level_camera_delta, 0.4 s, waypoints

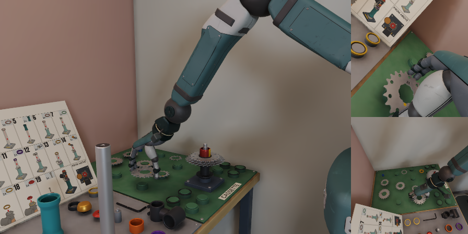R -99 348 843, -2 100 2, -80 -2 59, 83, tips 15 -2 124, 21 96 126, 4 97 125. Base. Camera 405, 0 20 98, 100 1 0

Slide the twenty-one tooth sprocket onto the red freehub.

R626393518504513498485t500507501i500497501m500498500 B500500500
